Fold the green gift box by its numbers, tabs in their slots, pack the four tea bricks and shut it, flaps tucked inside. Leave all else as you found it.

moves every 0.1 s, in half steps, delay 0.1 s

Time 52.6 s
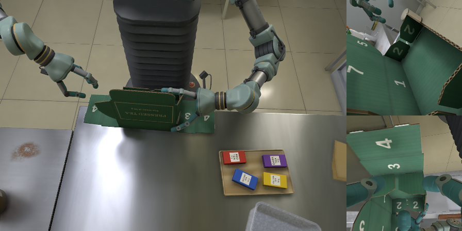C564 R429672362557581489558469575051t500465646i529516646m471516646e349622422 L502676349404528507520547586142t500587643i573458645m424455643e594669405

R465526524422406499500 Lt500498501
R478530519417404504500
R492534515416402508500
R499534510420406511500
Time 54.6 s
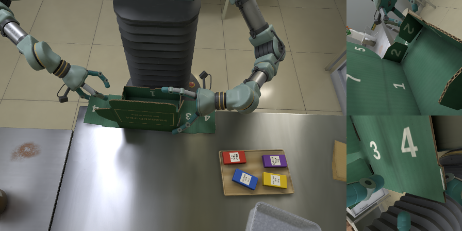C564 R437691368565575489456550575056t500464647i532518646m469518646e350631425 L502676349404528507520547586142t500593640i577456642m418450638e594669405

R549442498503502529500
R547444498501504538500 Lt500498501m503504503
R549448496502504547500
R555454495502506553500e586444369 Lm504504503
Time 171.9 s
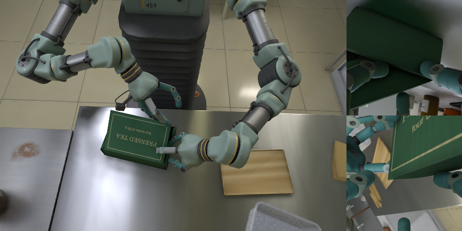C564 R497662331561565455500557582079t500452647i540525646m458524647e396648366 L499677306436574520538554425044t500531647i525484647m476484646e578637352

Ri505498500
R500500500 Li508507501m507500499
Ri506498501
Lm506501499
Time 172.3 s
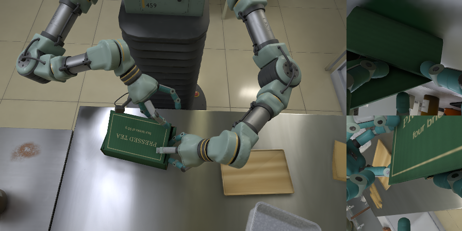C564 R497663330561565455500557582079t500452647i540525646m458524647e396648366 L499677306435574520538554425044t500531647i525485647m476484646e578637352

Ri506497501
Li509507501m505501499
Ri506498500 Lm504501499
hold
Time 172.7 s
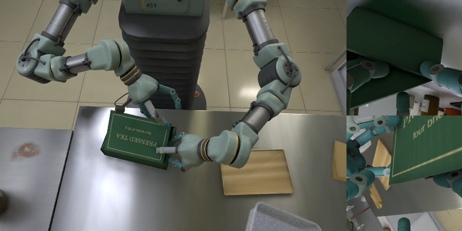C564 R497663330561565455501557582080t500452647i541524647m458524647e396648366 L499677306435574520538554425044t500531647i525485647m476484646e578637352

Rt500503500i502497500m502499500 Lm503501499
R498504500502496500500t500505499i495496499m506497499 Li510506501
R496508502506492499500t500512498i486491497m515492497 Lt500499500m502501500
R494514501510486497500t500520496i474485493m525486493
R494514501513484495500t500526493i469481488m530483488 Li511506501
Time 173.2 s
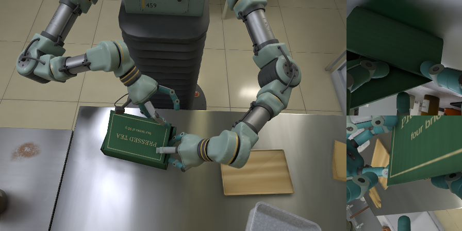C564 R497664330562566457499556583067t500458646i535522646m465520646e396649367 L499677306435574520538554425044t500531647i525485646m476484646e578637352

R494516501513482495500t500496502i508502503m493504503 Lm501501500
R494518503515482494500t500491504i518508507m486508506
R492520503515482494500t500487504i525511508 Lm498500500
R492520501513484493500t500499501i512503503m497502501 Lt500499499i513506502m497500500
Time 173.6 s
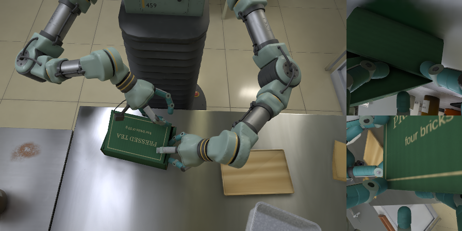C564 R496666331567567468492549587045t500466646i523516645m474515645e393650369 L499677307436574520538554425042t500531647i525485646m477485646e578637352

R492520499513484493500t500506499i495494499m506496499
R494520501513486493500t500509498i490491497m508495498
R496514502516496498500i490492497 Li514506502
R500508504524508505500
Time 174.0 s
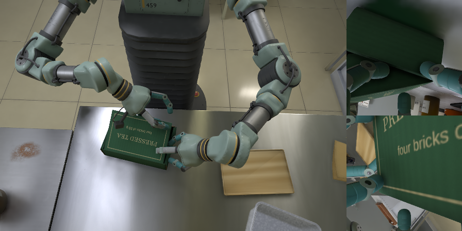C564 R495669331572566479486543589048t500464647i525518646m475515645e392652371 L499677307436574521538554425044t500531646i525485646m474485646e578637352

R503504506531520514500 Li515506502
R507504507536528518500m501500500 L500508504t500503500i518504502m497498500
R509506509538534521500 L500498504498494500500t500505500i520503502m496498500
R511508509538536521500t500500501i509504503m494504503 L500484504498488498500i521503502
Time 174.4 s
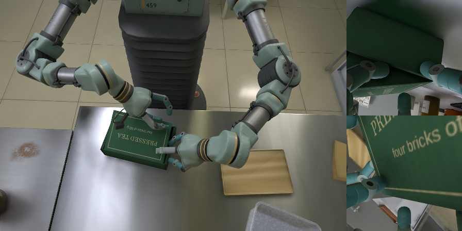C564 R495670331569570483490531594040t500466646i520513644m478513644e394650368 L499677307436574521538554425044t500531646i525485646m474485646e578637352

R509510509534534520500i509504502 L505466505498484498500i521502502
R509512509528532517500 L511450505498482500500i518500502
R505518507519522512500 L528434503t500499500i512501500
R501524508 L546424502i491497499
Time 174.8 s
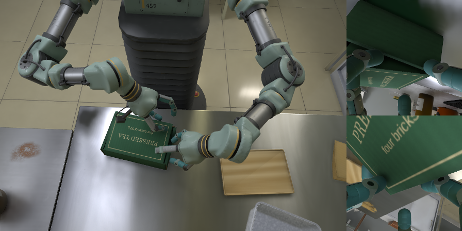C564 R496672332557581487509510599049t500467647i528516646m472516647e400646363 L500673307435575516544554428061t500535646i544487648m470483646e582636353

R497528508 L574422501500498500500i486498499
R495528505502502500500 L595424499i486497499
R497524506 L593434501i492498499
R498520504 L576448501i496498500
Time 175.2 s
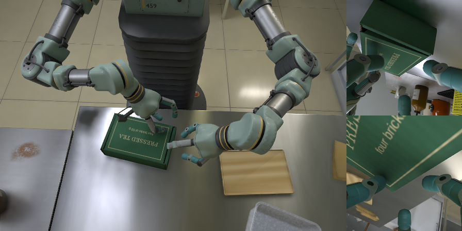C564 R497676333554583487514506599050t500466647i529516646m472517647e401647363 L508663306434574513546553429056t500534646i536485647m470483646e590629355

R500514504 L546470504
L522484503
Rt500501500 L506494503
hold
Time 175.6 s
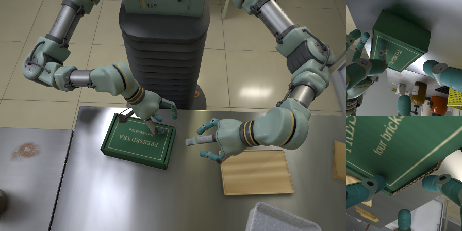C564 R496679333554583486515507599050t500466647i529516646m472517647e401649364 L520655306434574513546554429053t500534646i530483647m470483646e595624357

hold
hold
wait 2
Rt500501500 L496498502
hold
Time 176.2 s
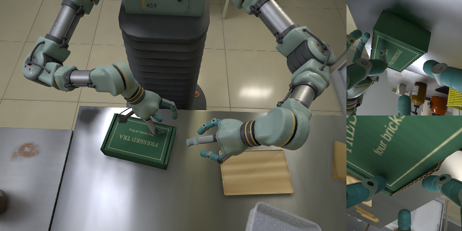C564 R496679333554583486515507599050t500467647i529516646m472517647e401649364 L521654306434574513546554429053t500534646i530483647m470483646e595624357

hold
hold
R498488504t500498500i502501500m497501499
R498468504t500496500i503502500m496502499
R494442503
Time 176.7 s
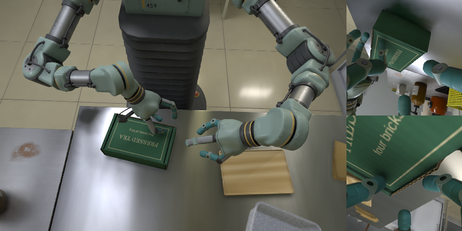C564 R496678333554583487515506599052t500466646i530517646m471517647e401649364 L520655306434574513546554429053t500534646i530483647m470483646e595624357

R485422504m498501500
R450426510500502498500
R414438514500504496500
R383452518503504492500
